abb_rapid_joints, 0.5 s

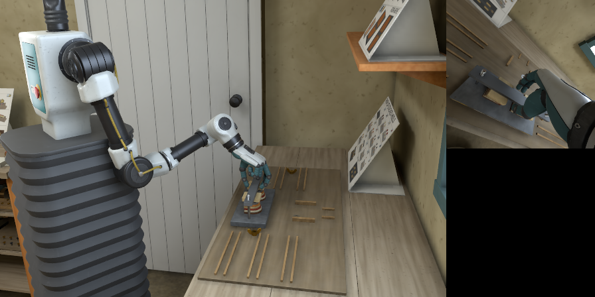R joints 8 4 99 -26 -83 47, 449 -335 901, -4 -4 -100, 65 -76 0, 36, tips 15 21 124, 23 72 126, 6 72 125, -10 40 58, -22 40 53. Torso joints 440. Base. Camera -416 -1361 1486, 55 77 -32, 80 -60 -4
MoveAbsJ [8.0,3.8,98.6,-25.9,-83.5,46.6], vmax, fine, tool0;
g_MoveTo 35.6;
Set_thumb [14.6,21.4,124.5];
Set_index [23.5,72.1,125.5];
Set_middle [6.5,72.0,125.5];
Set_ring [-9.9,40.4,58.3];
Set_little [-21.8,40.1,53.4];
Set_torso [439.9];
Set_base [0.0,0.0,0.0];

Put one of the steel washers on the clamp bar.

MoveAbsJ [8.3,3.9,99.6,-25.7,-84.6,46.0], vmax, fine, tool0;
g_MoveTo 36.7;
Set_thumb [14.7,20.5,124.5];
Set_index [23.5,72.9,125.5];
Set_middle [6.5,72.5,125.5];
Set_ring [-10.1,39.9,63.4];
Set_little [-20.9,38.9,58.6];
Set_base [0.0,0.1,0.0];
